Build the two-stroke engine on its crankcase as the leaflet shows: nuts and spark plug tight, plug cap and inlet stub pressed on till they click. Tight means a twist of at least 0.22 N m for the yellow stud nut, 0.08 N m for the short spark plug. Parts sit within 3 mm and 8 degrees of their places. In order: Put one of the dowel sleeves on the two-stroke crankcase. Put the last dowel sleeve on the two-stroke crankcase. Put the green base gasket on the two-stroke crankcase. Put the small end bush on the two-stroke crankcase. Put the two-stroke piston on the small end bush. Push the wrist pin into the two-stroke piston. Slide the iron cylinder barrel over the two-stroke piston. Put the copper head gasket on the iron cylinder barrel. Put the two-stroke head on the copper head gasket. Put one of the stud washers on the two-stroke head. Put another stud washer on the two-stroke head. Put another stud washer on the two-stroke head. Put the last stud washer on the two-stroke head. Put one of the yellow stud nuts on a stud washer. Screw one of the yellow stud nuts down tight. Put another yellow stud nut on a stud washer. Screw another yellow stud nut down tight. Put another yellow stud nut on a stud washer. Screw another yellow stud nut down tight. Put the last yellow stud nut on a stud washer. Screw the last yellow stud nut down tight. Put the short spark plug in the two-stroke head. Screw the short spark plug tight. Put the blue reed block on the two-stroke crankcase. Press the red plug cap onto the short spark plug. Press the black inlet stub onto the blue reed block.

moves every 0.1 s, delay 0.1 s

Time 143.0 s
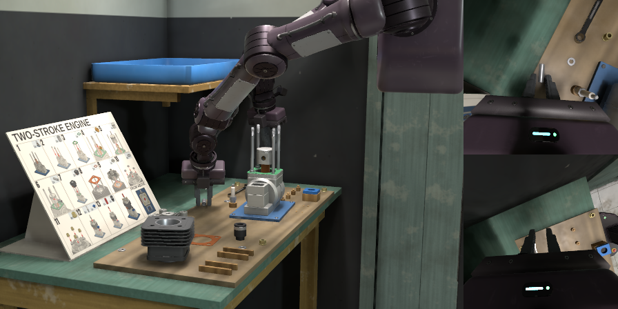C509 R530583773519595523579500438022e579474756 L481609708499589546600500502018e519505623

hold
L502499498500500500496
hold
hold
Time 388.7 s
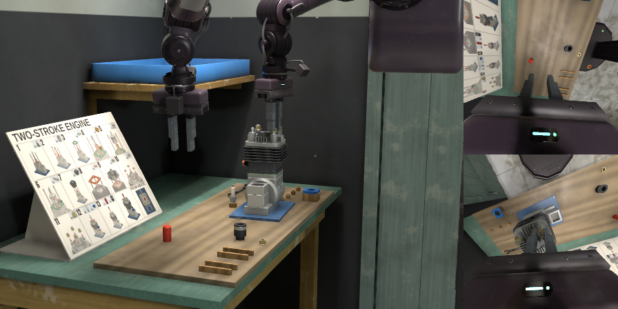C509 R526557688500600500434500425014e579460732 L473558623503599510596500471026e496456552

R501499499500550500500
R501499498500551500500e498502499
R501499498500551500500e494494496
R501499498500550500500
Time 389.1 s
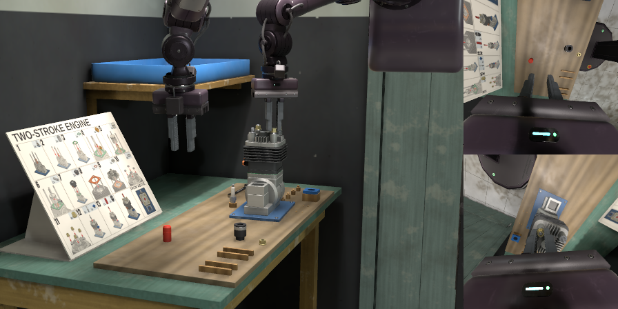C509 R526557688500600500400500493014e579462733 L473558623503599510596500471026e496457552

R501499498500551500500
R501499499500551500500e499502500
R501499499500551500500e495494497
R501498499500547500500
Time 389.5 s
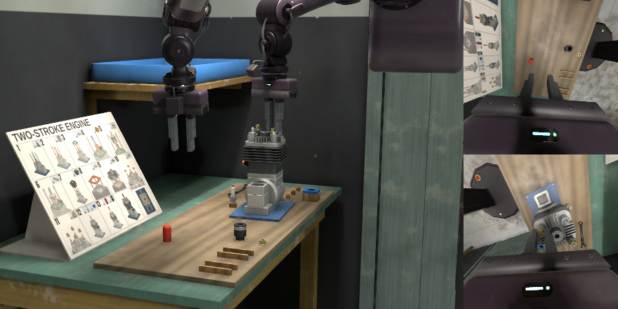C509 R526557688500600500425500566014e579462733 L473558623503599510596500471026e496457552

R501498499500529500500
hold
hold
R500498499500500500500
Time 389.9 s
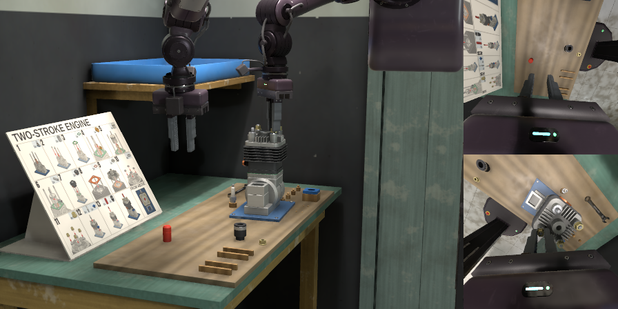C509 R526557688500600500461500592014e579462733 L473558623503599510596500471026e496456552

hold
hold
hold
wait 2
R501498499500522500500e498500499
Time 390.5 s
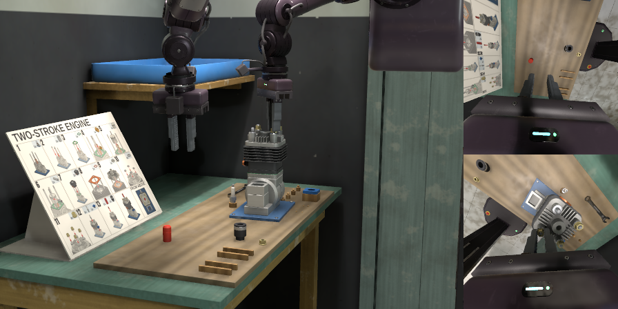C509 R526557688500600500461500592014e579462732 L473558623503599510596500471026e496456552

R501498499500544500500 Le500504501
R501498499500550500500e500506500
R500498499500546501510
R500498499500529501507
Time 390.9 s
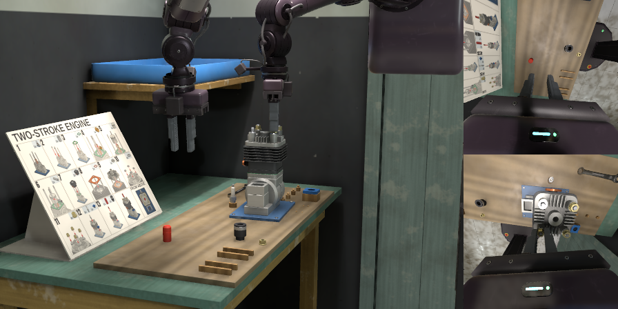C509 R526557688500600500522500598014e579464733 L473558623503599510596500471026e496457552

R500498499500510500500
hold
hold
hold
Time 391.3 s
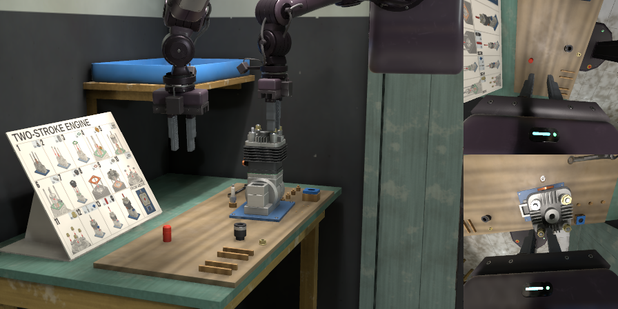C509 R526556688500600500538500592021e579464733 L473558623503599510596500471026e496457552

R502500499
R502500499500496500500
R502500499500492500500
R502500499500491500500
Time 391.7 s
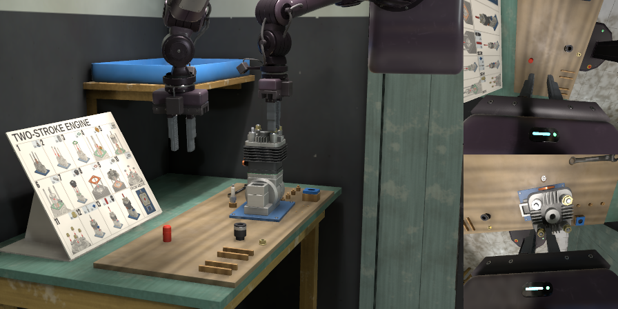C509 R526556688500600500534500594021e579464733 L473558623503599510596500471026e496457552

R501500499500488500500e496496498
R501500499500473500500
R501500499500458500500
R501499499500451500500
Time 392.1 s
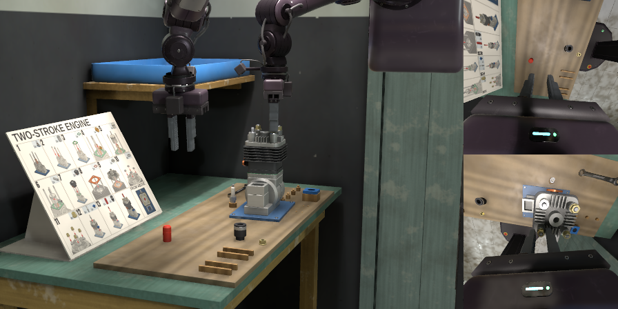C509 R526557688500600500510500599021e579463733 L473558623503599510596500471026e496457552

R501498499500449501500e498492498
R501499500500449501500
R501499500500450500500
R501499499500450500500
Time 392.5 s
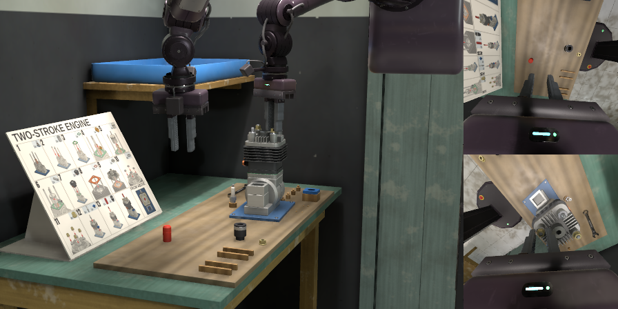C509 R526557688500600500431500572021e579461732 L473558623503599510596500471026e496457552

R500500499500449500500e495491497
R501500499500449500500
R501499499501450500500
R501499499501450500500
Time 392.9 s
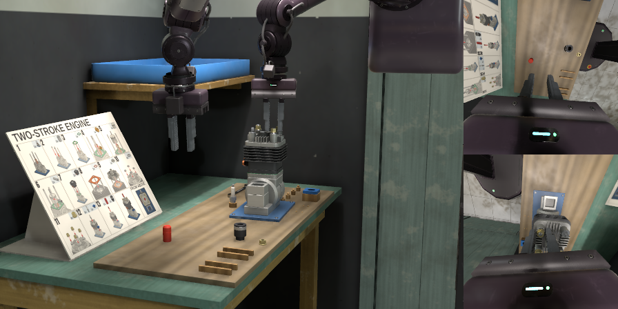C509 R526557688500600500400500502021e578458732 L473558623503599510596500471026e496457552

R501499500500449500500e497493498
R501499500500449500500
R501499499500449500500
R501499499500450500500e497492497
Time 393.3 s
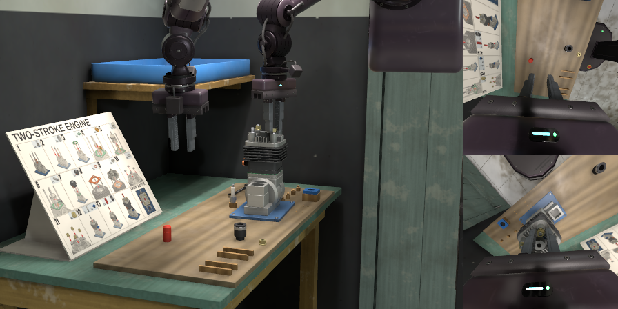C509 R526557688500600500428501431021e577455731 L473558623503599510596500471026e496457552

R501499499500450500500
R501499499500449500500
R501499499499449500500e499501500
R501499499499450500500
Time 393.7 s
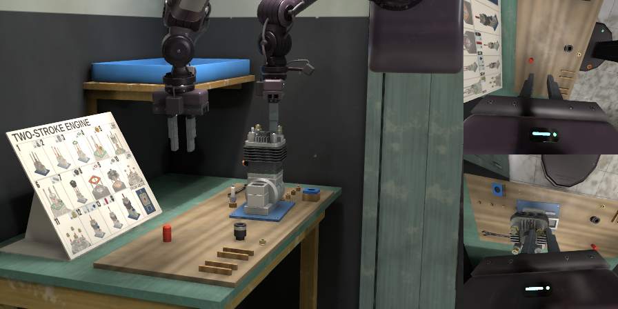C509 R526557688500600500498500400021e576452730 L473558622503599510596500471026e496457552

R501500500500450500500
R501500499500449501500e498501499
R501499499500449501500
R501499499500449500500
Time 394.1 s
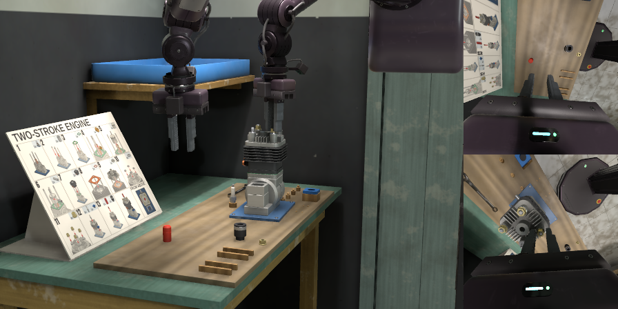C509 R526557688500600500569500428021e577452730 L473558623503599510596500471026e496457552

R501499499500450500500e497503499
R501499499500450500500
R501500500500453500500
R501499500500471500500
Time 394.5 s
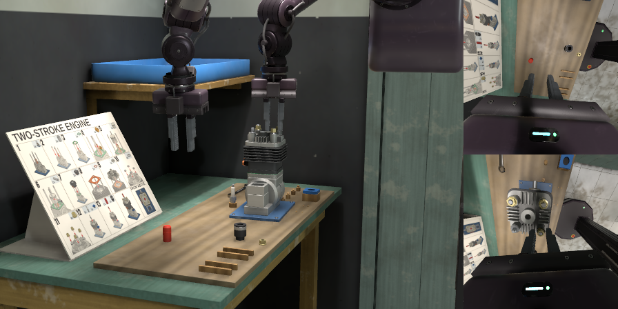C509 R526557688500600500600500496021e577452730 L473558623503599510596500471026e496457552

R501499499500490500500
hold
R501499499500500500479
hold
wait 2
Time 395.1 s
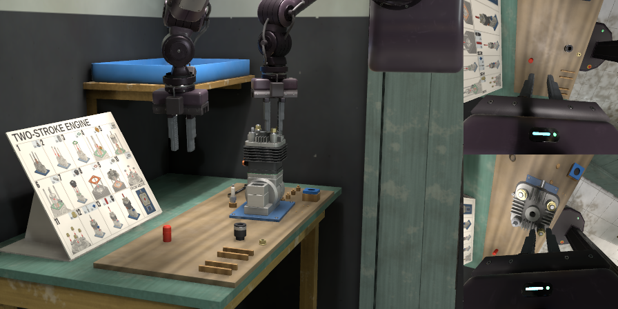C509 R526557688500600500599500514021e576451729 L473558623503599510596500471026e496457552

hold
hold
R501500499500504500500
R501500499500523500500
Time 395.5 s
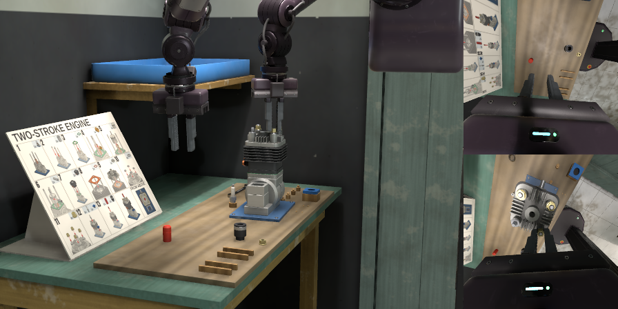C509 R526557688500600500599500514014e576451729 L473558623503599510596500471026e496457552

R501500499500542500500
R501500499500550500500
R501500499500552500500
R501499499500553500500
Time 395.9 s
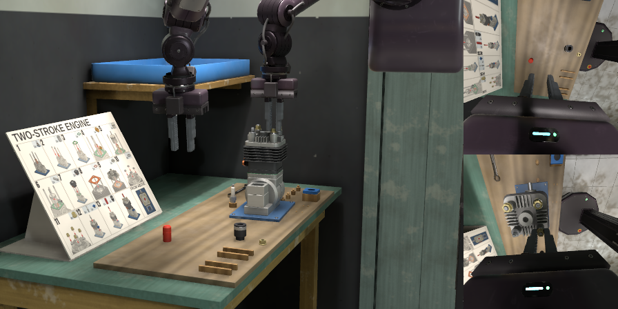C509 R526557688500600500592500461014e577454731 L473558623503599510596500471026e496457552

R501499499500552500500
R501499499500552500500e499504500
R501499499500552500500
R501499499500552500500
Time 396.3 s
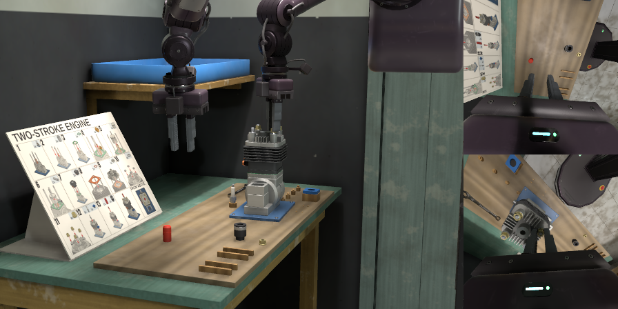C509 R526557688500600500535500406014e578457732 L473558623503599510596500471026e496457552

R501499499500552500500
R501499499500552500500
R501499499500552500500e496505498
R501499499500552500500
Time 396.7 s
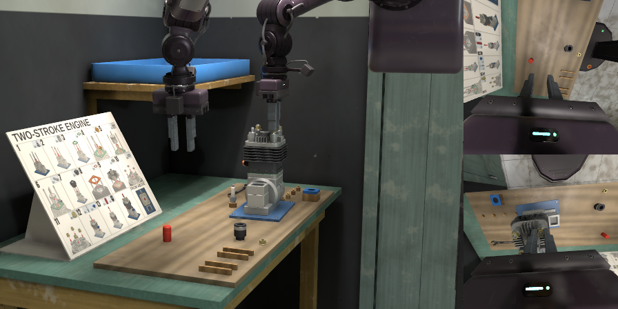C509 R526557688500600500457500410014e579461732 L473558623503599510596500471026e496457552

R501499499500552500500
R501499499500552499500e498503500
R501499498500552500500e496495498
R501499498500552500500
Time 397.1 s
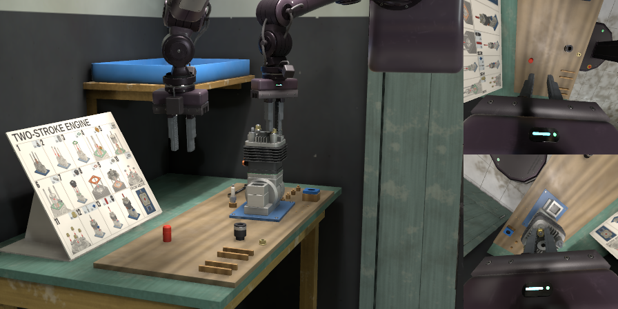C509 R526557688500600500409500459014e579463733 L473558623503599510596500471026e496457552

R501499498500552500500e496502498
R501499498500552500500
R501499498500552500500e496497498
R501499499500552500500
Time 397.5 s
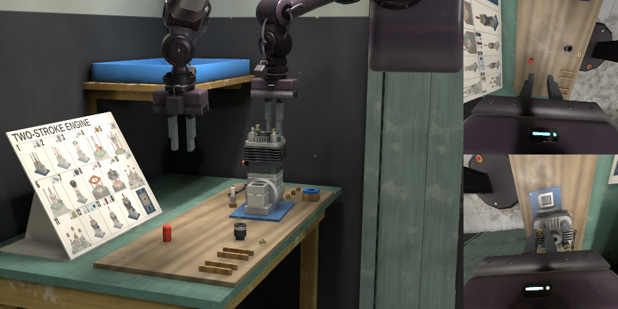C509 R526557688500600500407500537014e579463733 L473558623503599510596500471026e496457552

R501499499500552500500e498502499
R501499499500553500500
R500499499500552500500e496497498
R500499499500552500500
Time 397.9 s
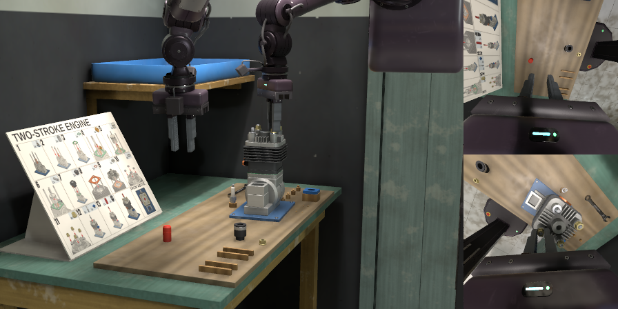C509 R526557688500600500473500596014e579463733 L473558623503599510596500471026e496457552

R500499499500549500500e499501500
R500499499500530501500
hold
R500499499500501500500
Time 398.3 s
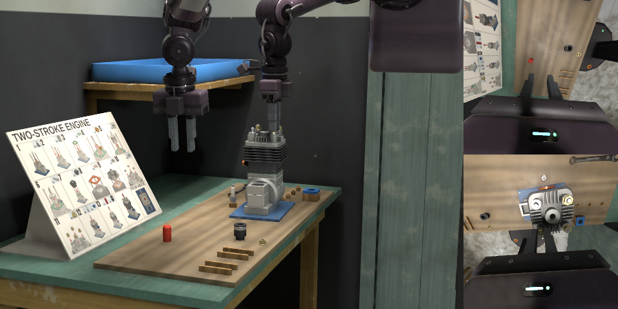C509 R526557688500600500537500593014e579462733 L473558623503599510596500471026e496457552

hold
hold
hold
hold
hold
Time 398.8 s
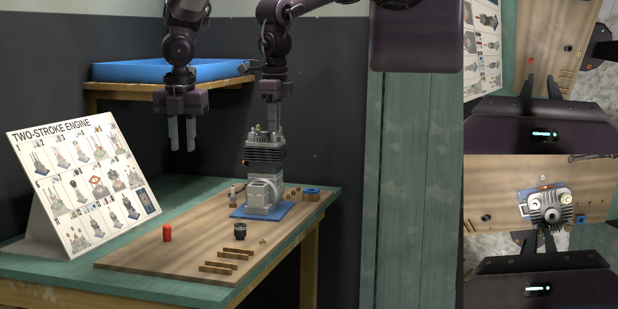C509 R526557688501600500538500592014e579463732 L473558623503599510596500471026e496457552

hold
hold
R500499499500500501510
R500499499500500501507
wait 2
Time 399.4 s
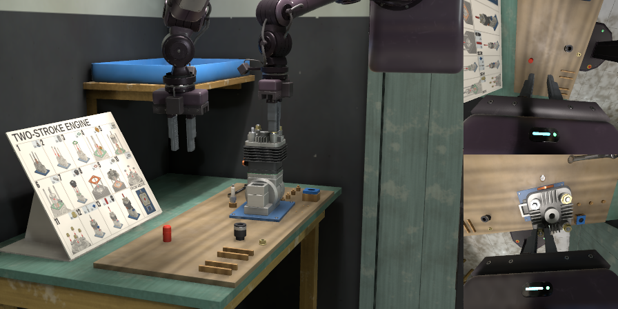C509 R526557688500600500538500592014e579463733 L473558623503599510596500471026e496457552

R501499499
R502499499
R502499499500498500500
R502499499500494500500
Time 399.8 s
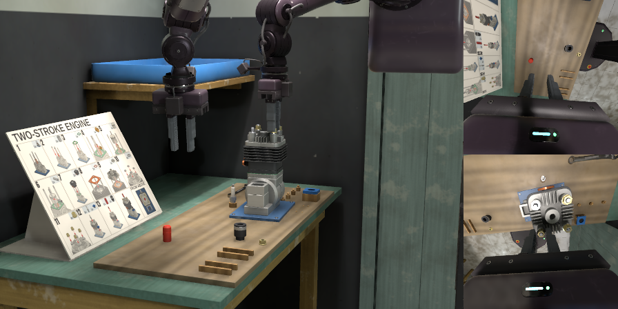C509 R526557688500600500538500592021e579463733 L473558623503599510596500471026e496457552

R501500499500491500500
R501500499500491500500
R501500500500482500500
R501499500500465500500e497494498
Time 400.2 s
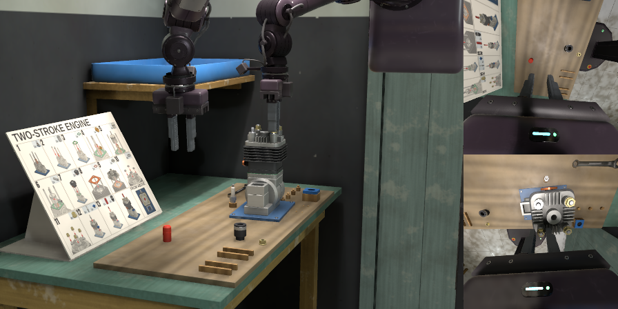C509 R526557688500600500527500596021e579462733 L473558623503599510596500471026e496457552

R501499499500455500500
R501499499501452500500
R501499499500451500500e495494497
R501499499500450500500
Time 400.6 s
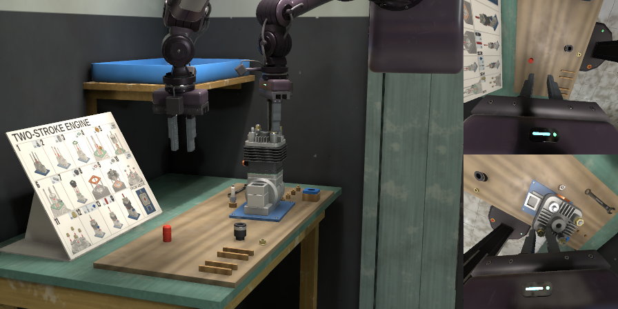C509 R526557688500600500465500594021e579460732 L473558623503599510596500471026e496457552

R501499499500451500500
R501500499500451500500e497493498
R500499500500451501500
R501499499500451500500
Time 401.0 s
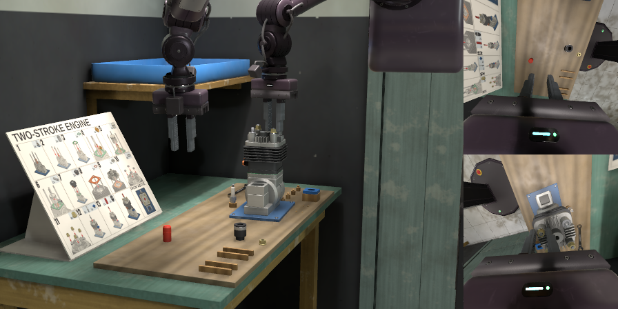C509 R526557688500600500410500544021e578457731 L473558623503599510596500471026e496457552

R501499499500451500500e495492496
R501499499500451500500
R501499499500451501500
R501500499500451501500
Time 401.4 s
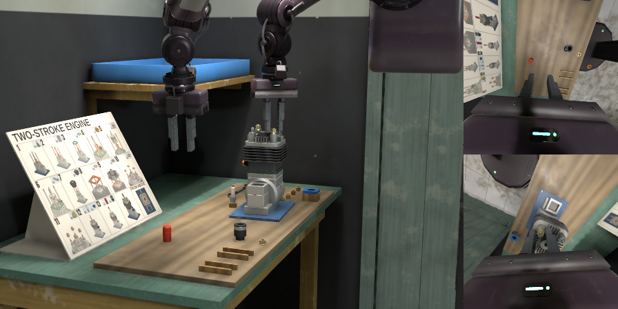C509 R526557688501600500405500470021e577454730 L473558623503599510596500471026e496457552

R501499500500451500500
R501499499500450500500
R501499499500451500500e497500499
R501499499500451500500
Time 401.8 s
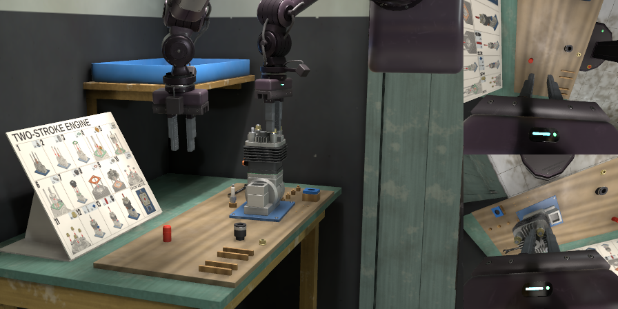C509 R526557688500600500452500412021e577452730 L473558623503599510596500471026e496457552

R501500500500451501500e499503500
R501500500500451501500
R502499499500451500500
R501499499500451500500e497499498
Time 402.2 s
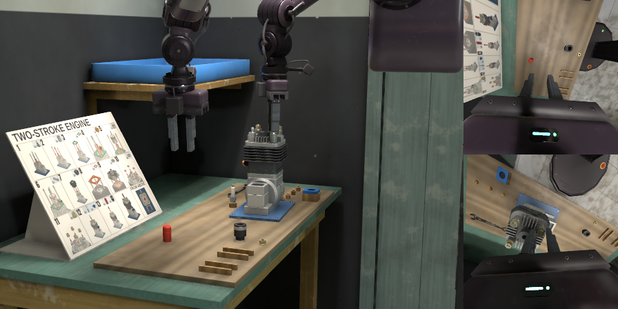C509 R526557688500600500526500403021e577453730 L473558623503599510596500471026e496457552

R501499499500451500500e499503500
R501499499500451500500
R501499499500462500500
R501499499500482500500
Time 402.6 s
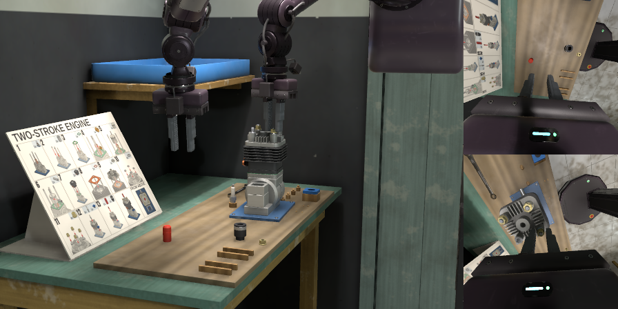C509 R526557688500600500585500448021e577452730 L473558623503599510596500471026e496457552

hold
hold
R501499500500501500479
hold
hold
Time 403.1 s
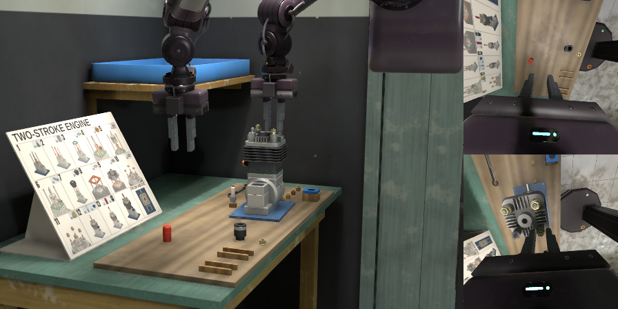C509 R526557688500600500592500462021e577452730 L473558623503599510596500471026e496457552

R501500499
hold
hold
hold
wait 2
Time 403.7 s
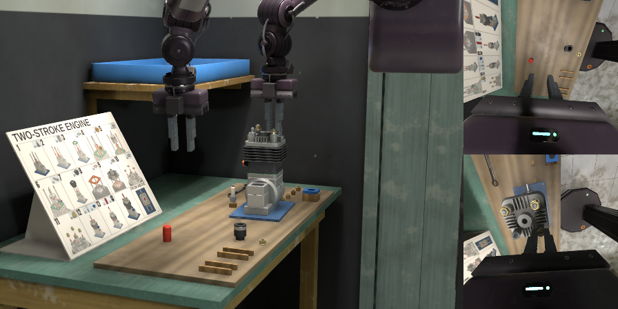C509 R526557688500600500592500462013e577452730 L473558623503599510596500471026e496457552

hold
R501499499500511500500
R501499499500532500500
R501499499500546500500
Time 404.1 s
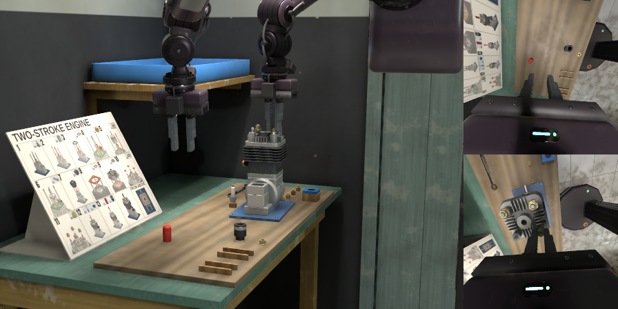C509 R526557688500600500586500449012e577452730 L473558623503599510596500471026e496457552

R501499499501550500500
R501499499501551500500e498507501
R501499499500551500500
R501499499500551500500
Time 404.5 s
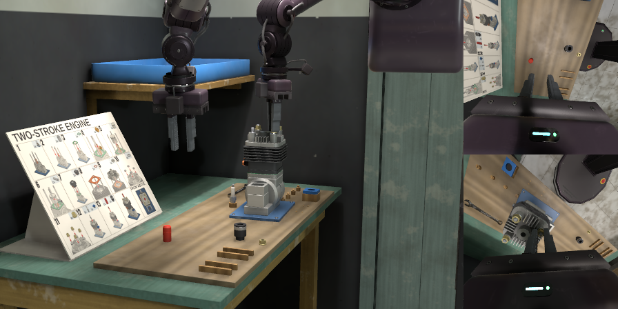C509 R526557688500600500526500403012e577456731 L473558623503599510596500471026e496457552

R501499499500551500500e499505500
R501499499500551500500
R501499499500550500500
R501499499500550500500
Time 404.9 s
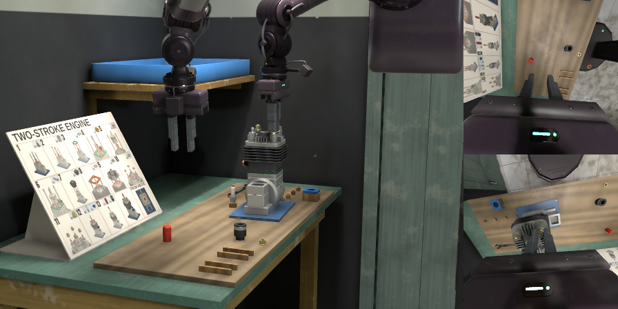C509 R526557688500600500450500414012e578459732 L473558623503599510596500471026e496457552

R501499499500551500500e499504500
R501499499500551500500
R501498499501551500500
R501498499500551500500
